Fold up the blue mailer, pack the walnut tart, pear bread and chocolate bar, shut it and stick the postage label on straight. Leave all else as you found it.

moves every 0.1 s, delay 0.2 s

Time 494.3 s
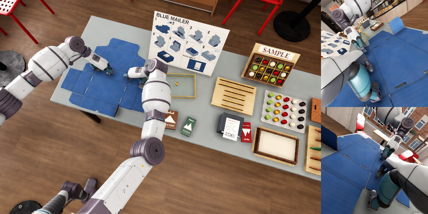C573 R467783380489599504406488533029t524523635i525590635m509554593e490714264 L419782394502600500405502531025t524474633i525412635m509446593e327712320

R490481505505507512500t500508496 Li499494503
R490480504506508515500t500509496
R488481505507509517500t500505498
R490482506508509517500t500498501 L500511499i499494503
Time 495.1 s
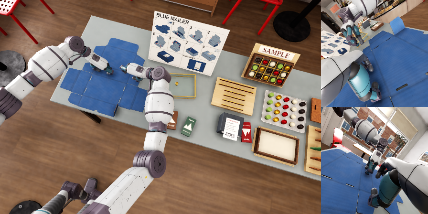C573 R457768384458587524425451544024t524527633i525590635m509554593e491725252 L419782394502600500405502531025t524473633i525410635m509446593e327712320

R479508507502500505500
R482511507 Li498493503
R485514506500500500500
R487516506499500498500
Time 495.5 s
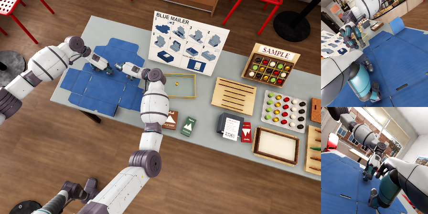C573 R448769387452583528428444542025t524526633i525590635m509554593e486728254 L419782394502600500405502531025t524473633i525410635m509446593e327712320

R489517505498500496500
R492516505497500494500 Lt500501501
R495516503495501493500
R495513503495501491500
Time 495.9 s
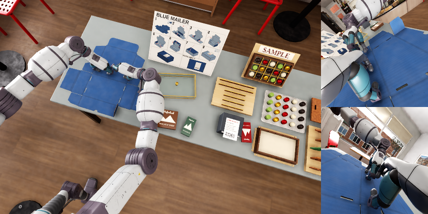C573 R443776389457587525425450543025t524526633i525590635m509554593e483728257 L419782394502600500405502531025t524474633i525410635m509446593e327712320

R501499500495499490500 L500504493i498492503
R510476497495498491500e521482501 L499492483t500502501
R522466489496498493500i500501501e530481494 L497487469
R533471478497497493500e533484486 L495489457t500500499i500501500
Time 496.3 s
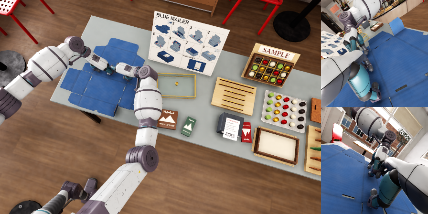C573 R445775388467593519420462546025t524526633i525589635m509554593e486725258 L419781391502600499405502531029t524475634i524405637m509446593e323714319

R538488467496496493500e532490479 L494500450t500499499i501506498
R538498462496497494500e531495473 L494509450
R537502461496497494500e530495470 L495511462t500499500i501504498
R537504460496497494500 L497512481
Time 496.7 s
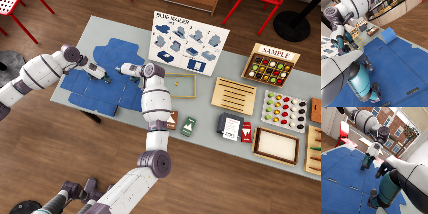C573 R461767374477596513414474544026t524526633i525590635m509554593e500720249 L416780371502600501405501531027t524474633i524408636m509446593e307721313

R536505460496496494500 L499512494i500501499
R535509459496496494500 L501512499i500501500
R533515460496497494500 L500510499
R530524461495497493500 L500510499
